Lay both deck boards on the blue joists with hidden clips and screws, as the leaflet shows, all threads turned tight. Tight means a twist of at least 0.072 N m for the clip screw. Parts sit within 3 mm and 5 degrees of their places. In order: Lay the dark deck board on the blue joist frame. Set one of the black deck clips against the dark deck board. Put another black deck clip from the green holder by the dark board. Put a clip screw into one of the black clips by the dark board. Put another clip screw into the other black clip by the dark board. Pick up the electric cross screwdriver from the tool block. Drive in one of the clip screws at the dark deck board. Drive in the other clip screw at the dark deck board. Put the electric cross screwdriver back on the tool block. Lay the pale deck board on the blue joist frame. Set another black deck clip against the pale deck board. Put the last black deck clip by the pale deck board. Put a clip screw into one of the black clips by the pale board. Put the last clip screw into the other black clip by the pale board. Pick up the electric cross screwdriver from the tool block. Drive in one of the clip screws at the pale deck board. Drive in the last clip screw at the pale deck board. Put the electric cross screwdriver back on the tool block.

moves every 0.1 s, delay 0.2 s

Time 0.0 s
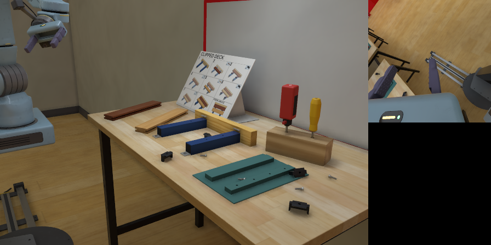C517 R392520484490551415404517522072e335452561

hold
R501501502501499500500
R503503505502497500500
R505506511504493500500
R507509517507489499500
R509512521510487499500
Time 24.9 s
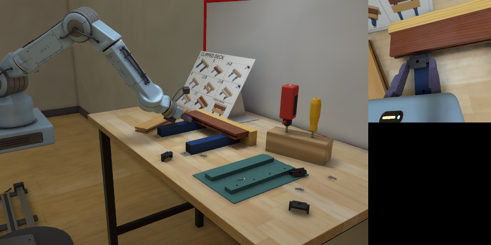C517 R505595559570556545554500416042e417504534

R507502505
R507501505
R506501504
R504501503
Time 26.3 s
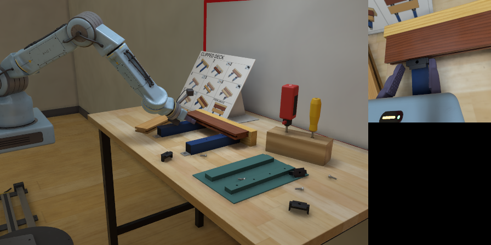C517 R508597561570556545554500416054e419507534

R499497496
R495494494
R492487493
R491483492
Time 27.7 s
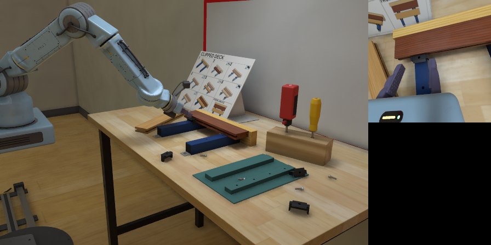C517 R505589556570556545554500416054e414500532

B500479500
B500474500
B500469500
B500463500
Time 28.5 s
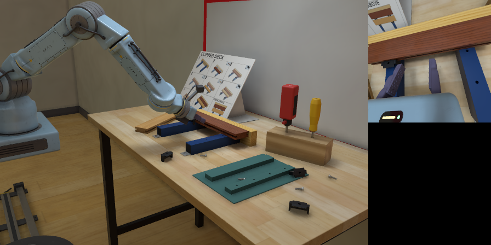C517 R517589536570556545554500416054e426500514

B500441500
B500438501
B499436501
B499433500
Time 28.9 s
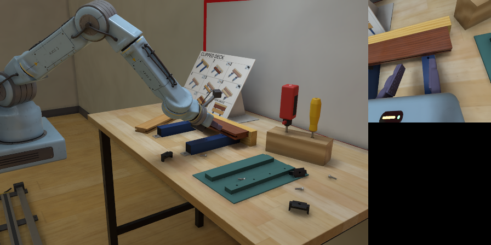C517 R531589516570556545554500416054e439500495

B500432500
B500431501
B499431501
B499429500
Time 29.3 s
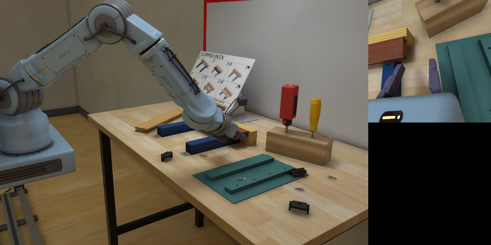C517 R547589491570556545554500416054e454500470

B500430500
B499430500
B499431501
B500433501
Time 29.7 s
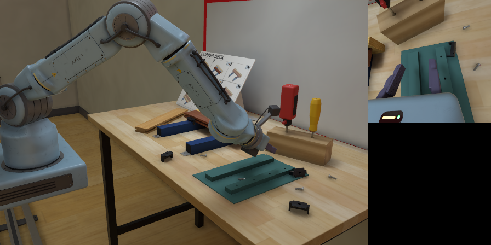C517 R562589469570556545554500416054e471500444

B499435500
B499437500
B500440500
B499444501
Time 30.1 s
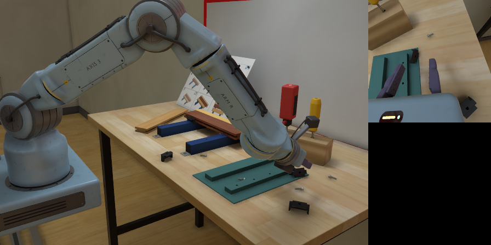C517 R577589444570556545554500416054e487500419

B499449501
B500453500
B499458500
B499463500
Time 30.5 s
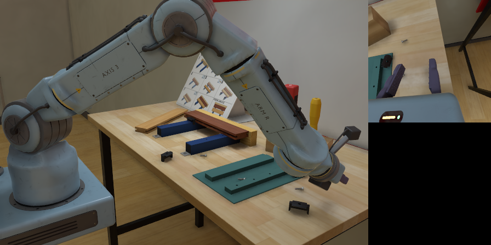C517 R592589421570555545554500416054e500500399

B500468500
B500473500
B500478500
B500484500
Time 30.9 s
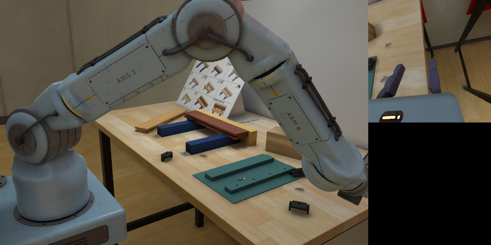C517 R601589408570556545554500416054e509500384

B500491500
hold
hold
hold
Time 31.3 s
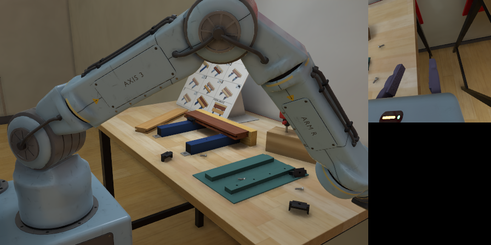C517 R604589403570556545554500416054e513500378

hold
hold
R499500502501502501503
R497501505501504503500
R495501509502507507500
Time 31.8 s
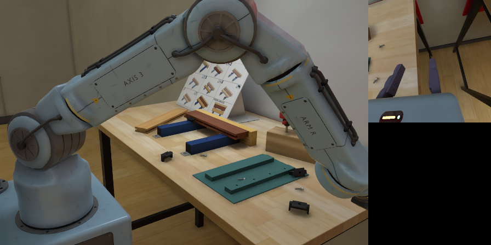C517 R604589403570556545554500416054e513500378

R493502512504510510500
R492501514505512511500
R491502516505513511500
R491502516504514512500
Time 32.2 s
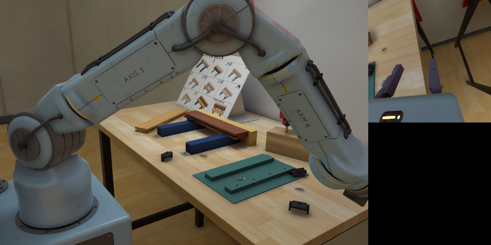C517 R602589406569560541547506412057e513498382

R491502516504514512500
R491502516505514512500
R490502517505514512500
R490502517505513512500
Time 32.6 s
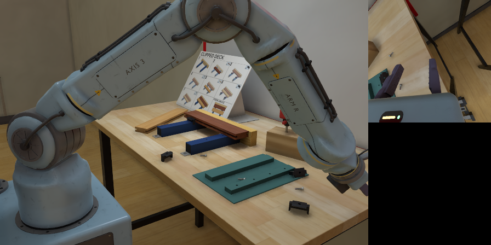C517 R598590413565570531523521405057e512493389

R490502517505513512500
R490503515505514512500
R490502517504514512500
R490502518504513512500
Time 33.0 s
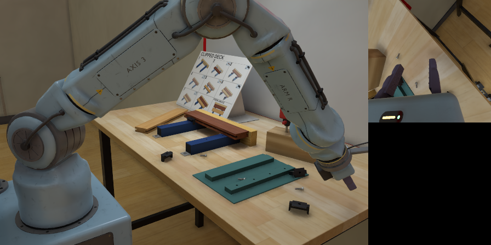C517 R594591421557579524498530405057e511492391

R490502517505513512500
R490502516505514512500
R490501517505514512500
R489501518505513512500
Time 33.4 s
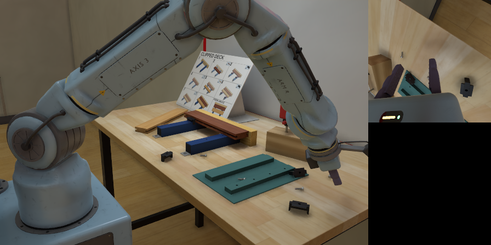C517 R589592428546587519473534410057e512492393

R489502517505513512500
R489502518505513512500
R490502517505514512500
R490501517505514512500
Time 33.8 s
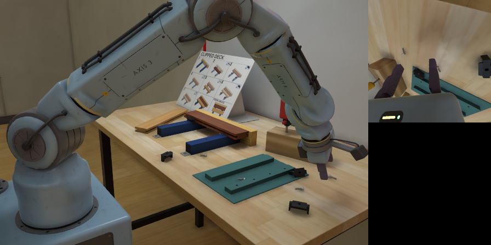C517 R585593436534593518449534421057e513493396

R490501518505513512500
R490501518505513512500
R489502517505514512500
R490501518505514512500
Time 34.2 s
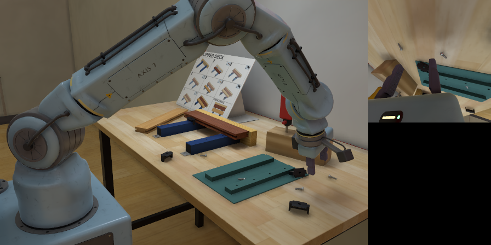C517 R580593443520596519428528436057e515495399

R489501519505513513500
R490501518505513512500
R490501517504513512500
R490500517504513511500
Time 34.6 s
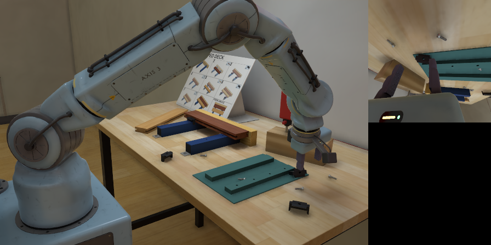C517 R576594451506597524413517455057e517498402

R491501516504512510500
R494500511503508508500
R497500507502505505500
R498500503
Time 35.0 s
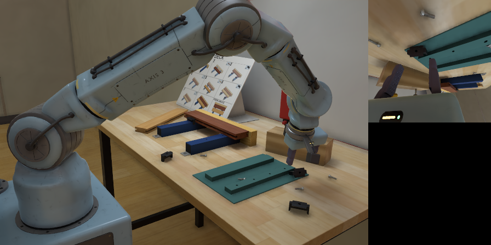C517 R571594459496595529404504473057e518500405

hold
hold
hold
R503506499500498500500
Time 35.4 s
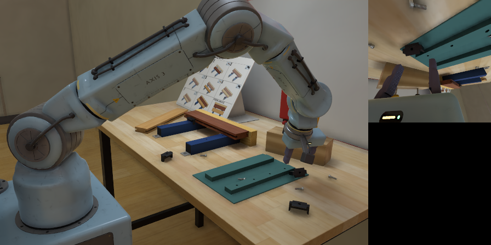C517 R570594461493595531403500478057e519501405

R505512498501497500500
R504517498500497501500
R503516499500498500500
R503513501
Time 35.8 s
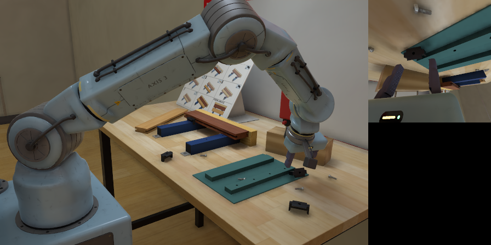C517 R572598460492594532403500475057e520504405

R505507501
hold
hold
hold
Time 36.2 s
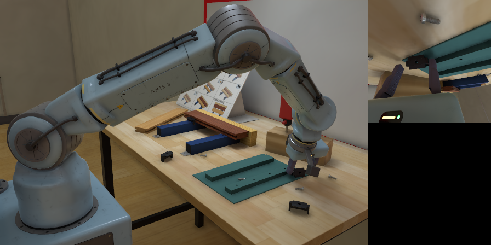C517 R573602460491594532404500474057e523508405

R500500500500500500460
R500500500500500500460
R500500500500500500460
R500500500500500500460
R500500500500500500490
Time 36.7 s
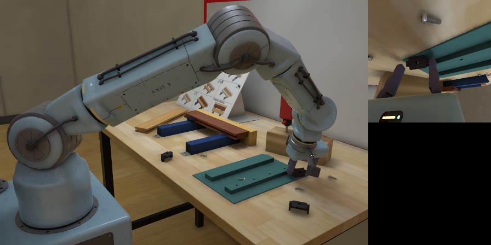C517 R573602460491594532404500474054e523508405

R500500500500500500490
R500500500500500500490
hold
hold
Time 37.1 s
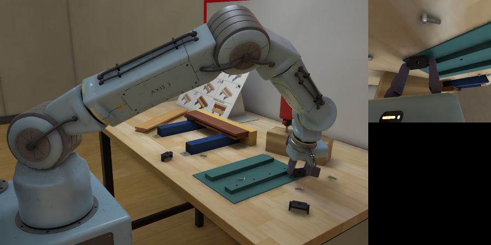C517 R573602460491594532404500474043e523508405

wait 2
R500496500
R500491500
R500485500
R500482500
R500484500
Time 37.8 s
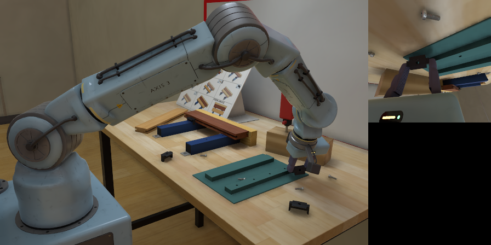C517 R573600460491594532404500474042e522507405

R500488500
R500495500
hold
R500500500
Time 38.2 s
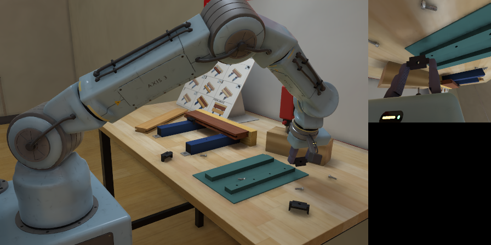C517 R573594460491595532404500474042e520503405

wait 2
R499499502499498499500
R496497504499496497500
R492494508498492493500
R490492511497488491500
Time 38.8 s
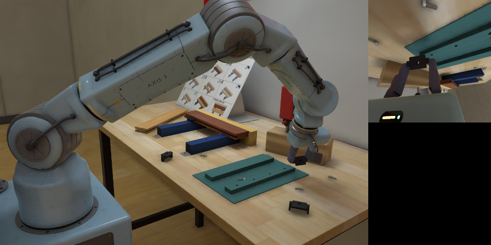C517 R573593460491595531404500473042e520503405

R488492514495486489500
R487492515495486489500
R486493515496486489500
R487494515496485488500
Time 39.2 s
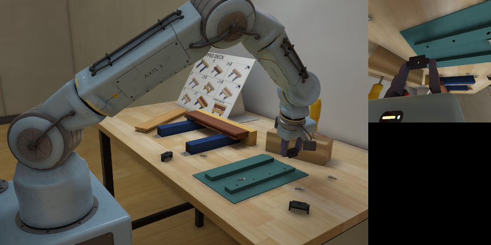C517 R568590466500597525412512455042e516497409

R487494516495485488500
R486494517495486488500
R486496516496486489500
R486496516496485489500
